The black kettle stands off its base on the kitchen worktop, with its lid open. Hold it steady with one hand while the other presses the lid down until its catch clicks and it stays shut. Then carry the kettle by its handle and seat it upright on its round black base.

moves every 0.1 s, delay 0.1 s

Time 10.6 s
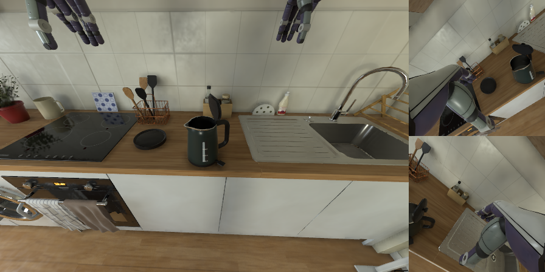C536 R557498363500600500503500600093t515490622i521603619m504605623r487605619l472601598e598498286 L439499328500600500497500400093t515510622i521397619m504395623r487394619l472398598e381496263

hold
Rt507504501i500503499m500501500
Rt534523501i501509496m500510498r500504498
R500499499t556553489i503523487m500522492r498514493l497504497
Rt551578469i505529479m500531485r497523486l494509493
Rt515586455i504526478m501534477r496529478l491515487 L500499499
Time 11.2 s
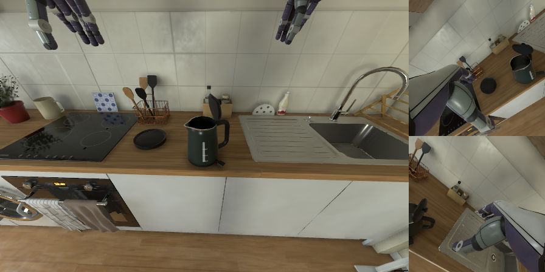C536 R557498363500600500503500600082t562523619i523620611m504621618r486614615l470604597e598498286 L439499328500600500497500400093t515510622i521397619m504395623r487394619l472398598e381496263

R500500500t488564462r497520483l492515485 L500499499
Rt479536478i501503496m500509492l495506494
Rt486514491i500497503m500499500r499505494l498502497
Rt494504499i499484512m500491508r500499501l499499501
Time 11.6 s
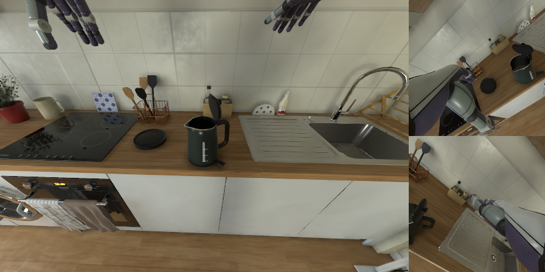C536 R557498363500600500503500600028t562601575i526638595m504648600r483639596l461618584e598498286 L439499328500600500497500400093t515510622i521397619m504395623r487394619l472398598e381496263

Rt502497503i498467516m500473516r501484511l501493506
Rt502496504i498459511m500459514r502465517l503478512
Ri498469505m500458508r503458513l505466511
Rt504496502i499485500m500474502r502466504l504470506
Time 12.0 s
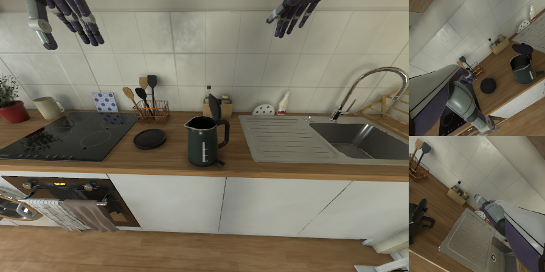C536 R557498363500600500503500600000t560600578i524601611m504613617r484615610l463604594e598498286 L439499328500600500497500400093t515510622i521397619m504395623r487394619l472398598e381496263

Ri499492499m500488500r501480500l503482501
Rm500494499r501491499
Ri500497499l501495499
R500501499l501497499 L500502500e500506504
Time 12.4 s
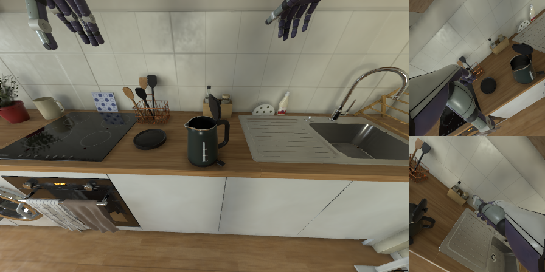C536 R557498363500600500503500600000t563597579i523589610m505595617r486589611l466580597e598498286 L439499328500600500497500400093t515510622i521397619m504395623r487394619l472398598e381496263

R500507500r500499500e500508501 L500507500e501517511
R500515501e500516502 L500515500e502528515
R500522501e501522502 L500522501e502534516
R500525500e503525502 L500526501e501536515
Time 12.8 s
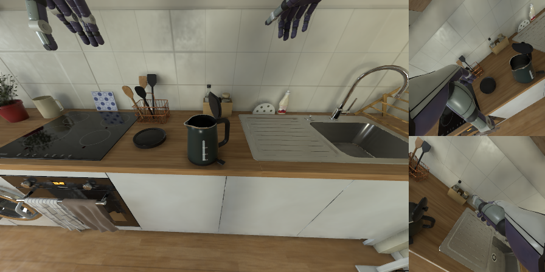C536 R557499363500600500503500600000t564596579i523588610m505593616r487587611l467577596e598500286 L439500328500600500497500400093t515510622i521397619m504395623r487394619l472398598e381502268

R500524499e503524502 L500524500e501532512
R500521499e502521502 L501520499e502528510
R500519499e500520502 L501518499e503526510
R500519499e500521503 L500520499e503527510
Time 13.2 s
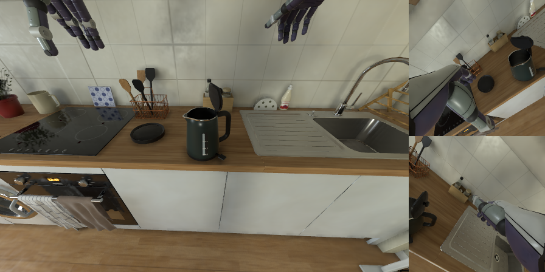C536 R557500362500600500503500600000t564596579i523588610m505593616r487587611l467577596e599501286 L439501327500600500497500400093t515510622i521397619m504395623r487394619l472398598e382507272

R500520500e501522503 L500521500e503528510
R501521500e502522502 L501521500e503528511
R501519499e502522502 L500520499e504528512
R501517498e501521503 L500518499e504527512
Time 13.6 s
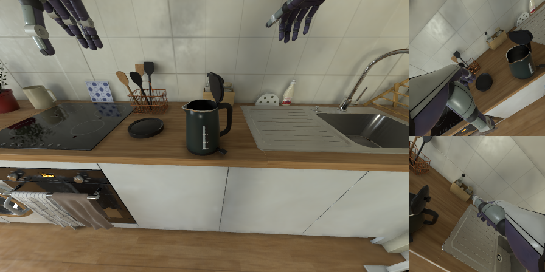C536 R557500360500600500503500600000t564596579i523588610m505593616r487587611l467577596e600501285 L439501325500600500497500400093t515510622i521397619m504395623r487394619l472398598e383508274

R500514499e500518503 L500514499e505522510
R500508499e498512502 L500508499e503513506
R499501498 L499501498
hold
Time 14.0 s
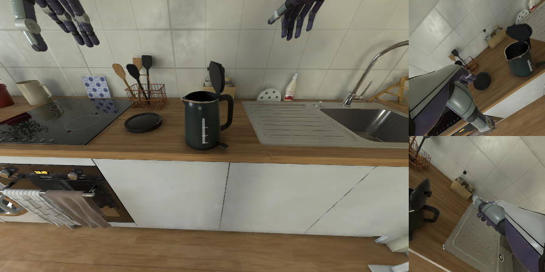C536 R557497358500600500503500600000t564596579i523588610m505593616r487587611l467577596e599499284 L439498323500600500497500400093t515510622i521397619m504395623r487394619l472398598e384508276

hold
hold
hold
R499507502500500503500 L506500504500502500500e501498501
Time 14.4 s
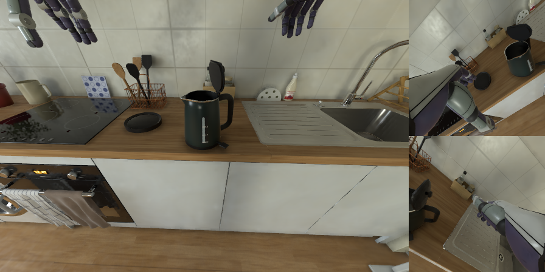C536 R557497358500600500503500600000t564596579i523588610m505593616r487587611l467577596e599499285 L439498323500600500497500400093t515510622i521397619m504395623r487394619l472398598e384509276

R497514505500500507500 L512500508501505499500e502494500
R497523509499499512500 L521500516502509499500e504491501
R495532513498499517500 L528499523503513498500e509493508
R492539516499499522500 L536499529503517497500e516496517
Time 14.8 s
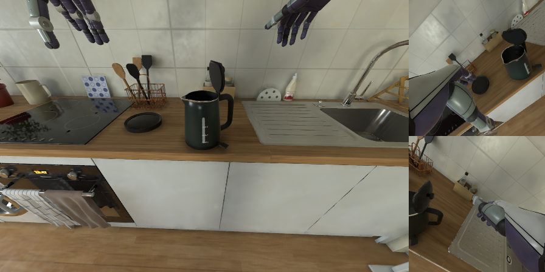C536 R555505361486599499502502600000t564596579i523588610m505593616r487587611l467577596e603508285 L446499329501600502486502401093t515510622i521397619m504395623r487394619l472398598e387506278

R490543517499499525500 L541500533504519497500e522500524
R489542517498499526500 L544499534505520497500
R488539516498499526500 L544499532505521497500
R487535515498499526500 L544499531505521496500
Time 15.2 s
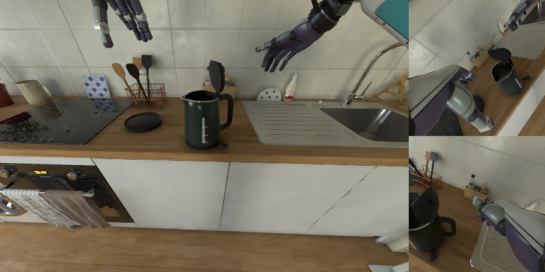C536 R548523368451587495499505600000t564596579i523588610m505593616r487587611l467577596e608525284 L464498343506600506458508410093t515510622i521397619m504395623r487394619l472398598e398506289

R487532514499500526500 L545499531504522496500
R487529514499500526500 L545498529505522496500
R488527513498499526500 L545498527505522496500
R488524510498499526500 L543498525505523497500
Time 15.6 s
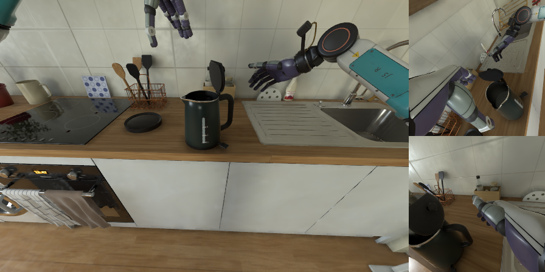C536 R541537375421561492496507600000t564596579i523588610m505593616r487587611l467577596e608542283 L484498357514599509431516430093t515510622i521397619m504395623r487394619l472398598e414508300

R489521510498499526500 L541498523505523497500
R490520511498499526500 L536500521504520496500
R490520510498499525500 L529500518504516497500
R491519509498499525500 L520499512503512498500
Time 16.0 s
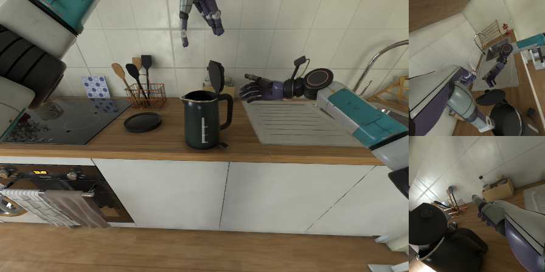C536 R536545380404525489491507599000t564596579i523588610m505593616r487587611l467577596e602558284 L502497367522597508413523457093t515510622i521397619m504395623r487394619l472398598e432507306

R493517508499500525500 L513498506502507498500
R496516506499500523500 L506499502502503499500
R497514504499500519500 L501499500501501500500
R497509502499500514500 L500499499
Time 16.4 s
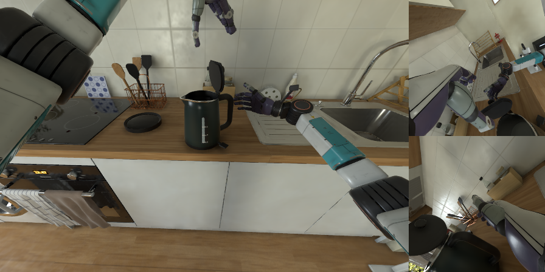C536 R534551383401489489488506599000t564596579i523588610m505593616r487587611l467577596e592572284 L507497370524597509409526467093t515510622i521397619m504395623r487394619l472398598e438506307

R498505502499499509500
R499502501
R499500500500500501500
hold
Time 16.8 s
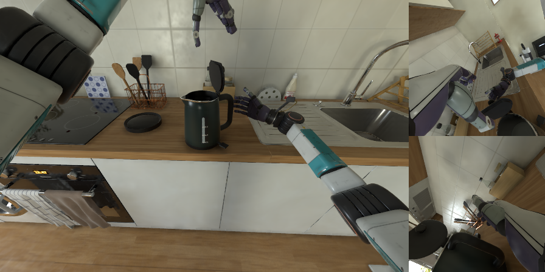C536 R533553384403478488487505599000t564596579i523588610m505593616r487587611l467577596e588575284 L507497370524597509409526467093t515510622i521397619m504395623r487394619l472398598e438506307

hold
R500500499
hold
hold
L500499499
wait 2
R497499499
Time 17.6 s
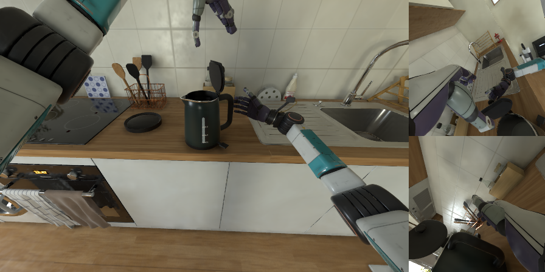C536 R533553384403478488487505599000t564596579i523588610m505593616r487587611l467577596e588575284 L507497370524597509409526467093t515510622i521397619m504395623r487394619l472398598e438506307

R493498498
R488498496
R484498494
R482499493
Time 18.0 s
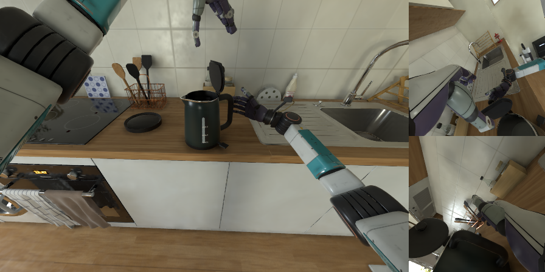C536 R529553383403478488487505599000t564596579i523588610m505593616r487587611l467577596e588576284 L507497370524597509409526467093t515510622i521397619m504395623r487394619l472398598e438506307

R482499494
R482498494
R482498493
R482498493
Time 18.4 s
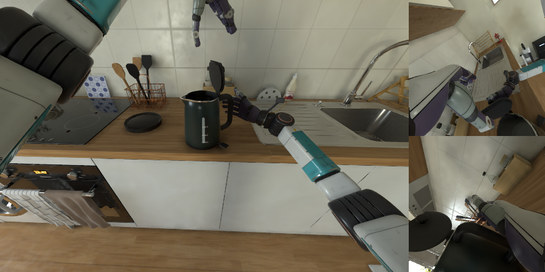C536 R521552380403478488487505599000t564596579i523588610m505593616r487587611l467577596e587578283 L507497370524597509409526467093t515510622i521397619m504395623r487394619l472398598e438506307

R483498494
R488499496
R493499497
R496499499
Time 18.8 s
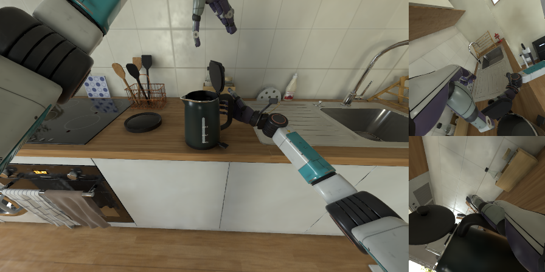C536 R515552378403478488487505599000t564596579i523588610m505593616r487587611l467577596e586580282 L507497370524597509409526467093t515510622i521397619m504395623r487394619l472398598e438506307

R498499499
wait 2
Ri500495499m500494499r500494499l501495499
Ri499485497m500483497r501484497l502487497
Ri499485497m500483497r501484497l502487497
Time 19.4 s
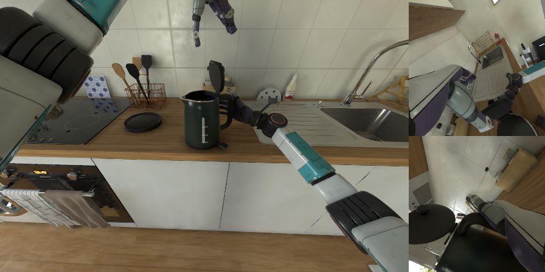C536 R514552378403478488487505599000t564596579i523587610m505591616r487586611l468576596e586580282 L507497370524597509409526467093t515510622i521397619m504395623r487394619l472398598e438506307

Ri499485496m500484495r501485495l502488496
Ri499486494m500485493r501486494l501488495
Ri499487493m500486493r501487493l501489494
Ri500488492m500486492r501487492l501490494
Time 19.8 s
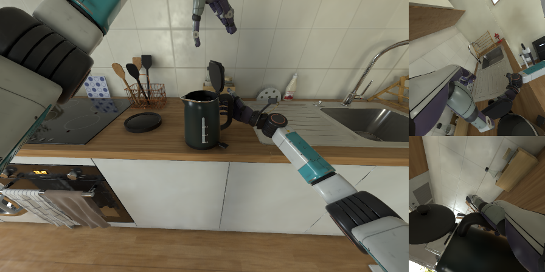C536 R514552378403478488487505599000t564596579i522568605m505570610r488565605l470559591e586580282 L507497370524597509409526467093t515510622i521397619m504395623r487394619l472398598e438506307

Ri500489492m500488491r500488491l500502501
Ri500488491m501488489r500488490
Ri500488489m501487488r501488488
Ri500488488m501487486r501488487
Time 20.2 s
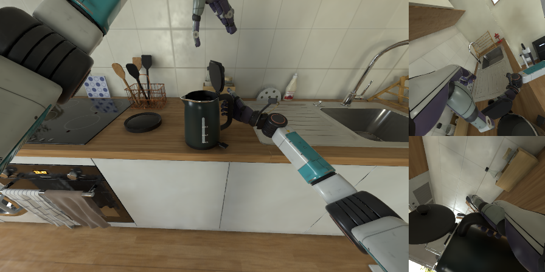C536 R514552378403478488487505599000t564596579i522550593m505551597r489547593l470556590e586580282 L507497370524597509409526467093t515510622i521397619m504395623r487394619l472398598e438506307

Ri500491489m500490488r500491489l500499499
Ri500500499m499500500r499500500
Rt498501500i500500499m500500499r500500499l500498499
Rt496501500i500499498m500500498r500500499l501498499
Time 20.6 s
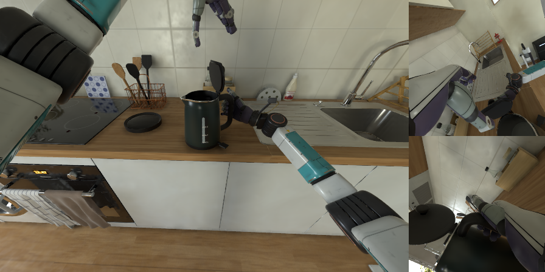C536 R514552378403479488487505599000t564596579i522544588m505540586r489538582l470556589e586579282 L507497370524597509409526467093t515510622i521397619m504395623r487394619l472398598e438506307

Rt496502500i500499497m500499497r500499498l501498498
Rt495502499i500498497m500499497r500499498l501497498
Rt495502499m500499497r500499498 L500501499
Ri500498496m500499496r500499496l500498499 L500504499
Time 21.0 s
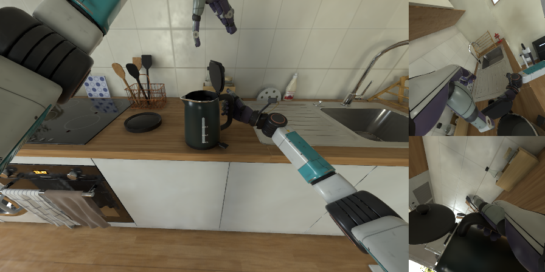C536 R514552378403478488487505599000t559598579i522545588m505541584r489538581l471553587e586579282 L507497370524597509409526467093t515510622i521397619m504395623r487394619l472398598e438507307

Rt497501499m500499496r500499496l500498499 L499508499
Ri500498496m500499496r500499496 L500511499
Rm500499496r500499496l500498499 L500514500
Ri500498496m500499496r500499496 L500516500
